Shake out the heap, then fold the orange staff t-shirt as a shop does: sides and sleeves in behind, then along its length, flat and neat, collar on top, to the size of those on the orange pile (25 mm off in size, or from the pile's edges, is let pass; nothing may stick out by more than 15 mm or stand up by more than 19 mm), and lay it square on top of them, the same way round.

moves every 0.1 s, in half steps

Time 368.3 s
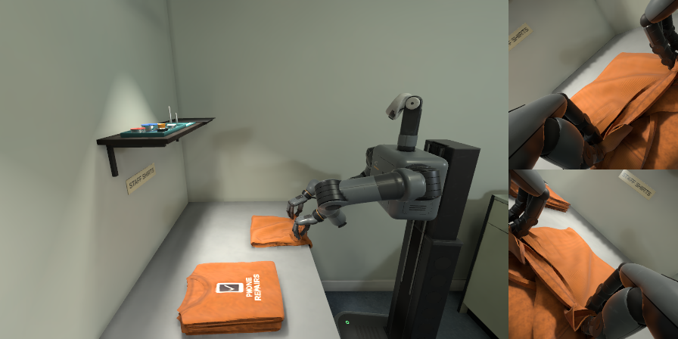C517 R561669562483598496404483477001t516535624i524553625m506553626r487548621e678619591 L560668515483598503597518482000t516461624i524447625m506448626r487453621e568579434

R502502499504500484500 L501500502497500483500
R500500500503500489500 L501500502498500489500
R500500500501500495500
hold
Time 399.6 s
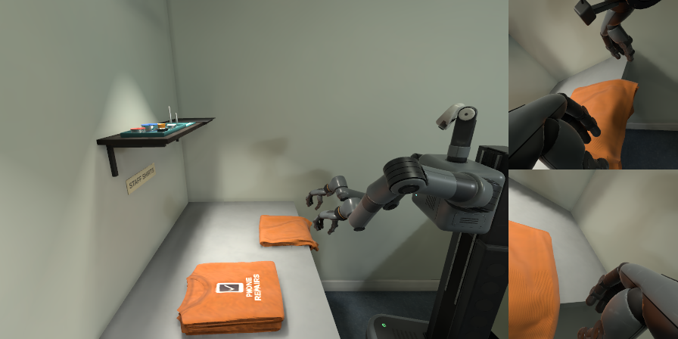C517 R591657570487598512429482568030t517524623i526570625m506570624r485570621e697646565 L590656508488598513565518426030t517477623i526430625m506430624r485430621e614556414

Re492520502 L500500500e506502499
Le504502500
L500500500
hold
hold
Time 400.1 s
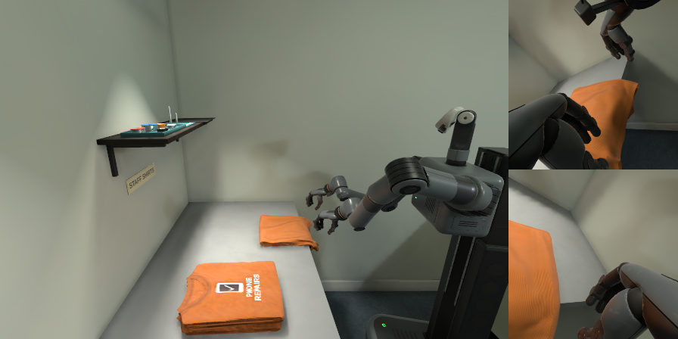C517 R591657570487598512429482568030t517524623i526570625m506570624r485570621e695649565 L590656508489598513565517426030t517477623i526430625m506430624r485430621e615557413

hold
R506504499503496505500t500496500i500504500m500504500r500504500 L503504501503496505500t500504501i500496500m500496501r500496500
R511506498505492509500t500490500i501510500m500509500r499510500 L508506502505490509500t500509501i501490500m500490501r499490500
R514508496508488514500t500485500i501514500m500514500r499512500 L513508502510486513500t500514500i501485500m500486500r499488501
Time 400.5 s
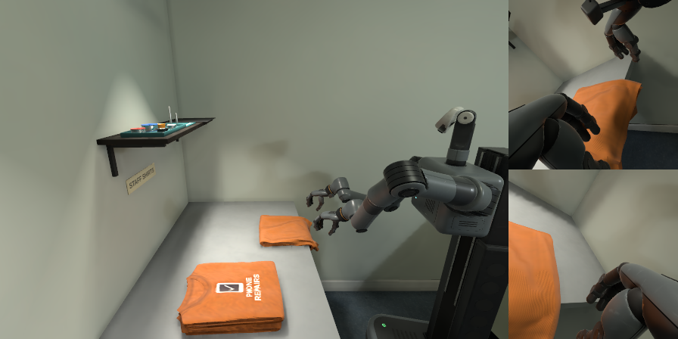C517 R592658570482597514427477564042t517518623i526576625m506576624r485576621e699650565 L591657508483597515568523430042t517482624i526424625m506424625r485423621e614559413

R517508497510486517500t500482500i502517500m500516500r499513500 L514510504512484516500t500517500i502483500m500485500r499486501
R519512496511484519500t500482500i502517500m500518500r499516500 L514514504513482518500t500518500i502482500m500483500r499484500
R518514494511484519500t500485500i502518500m500518500r498520500 L515514505513482518500t500519500i502483500m500482500r498482499e488540523
R516514495511484519500t500490500i501513500m500514500 L516516504511482519500t500514499i501487500m500486500r499485499
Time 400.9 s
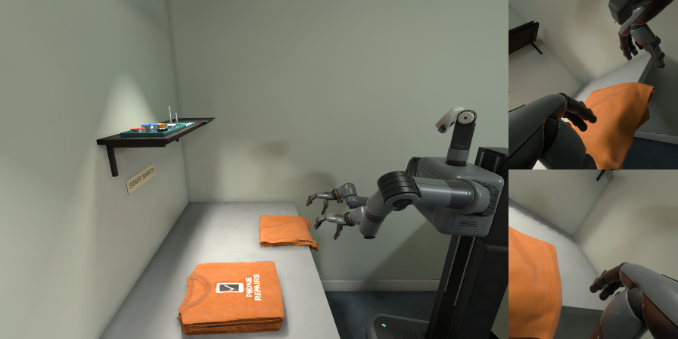C517 R595660569467592519424462553085t517497624i528599625m506598625r483597622e712650567 L593660509468592521572538442086t517504624i528401625m506402625r483403621e612567415

R517514497511484519500t500492500r499510499 L514516504511482519500
R517516497511482519500 L514516504513482518500
R514516496511482519500 L511516503513480518500
R512516497511484519500t500499500 L512518505512480516500
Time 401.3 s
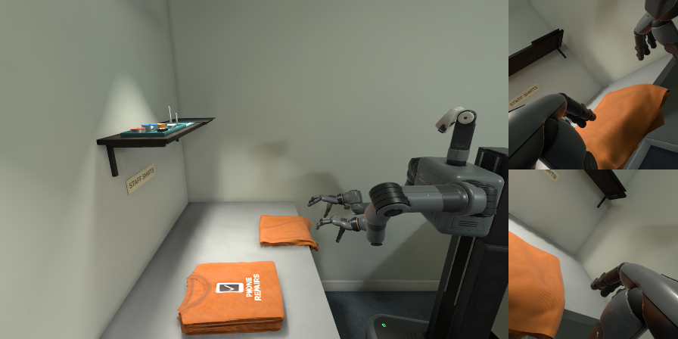C517 R598663568452585522424447539095t517491623i529602625m506603624r482603621e725648568 L596663510453585524573553457095t517510623i529399625m506398625r482398621e610579421

R512516497511484519500 L512518505510482517500e500554539
R512516497509484520500e542498485 L512518505511482519500
R512516497509484520500 L512518505511482519500e507570528
R511516498508484521500 L510518506509484520500e513582518
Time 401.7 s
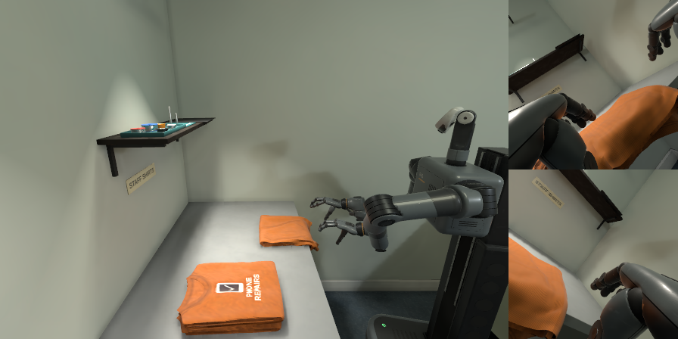C517 R600666568437575521429434525095t517491623i529602625m506603624r482603621e734648564 L598666511439575523570566472095t517510623i529399625m506397625r482398621e610592429

R510514497506486522500e528524421 L509520504508484521500e517582513
R507504496506488522500e518522427 L506516503506486518500e516564512
R505510497503492512500e509512456 L505512501503490512500e514544508
R504524500500494504500e505494513 L504510502502494511500e513534506
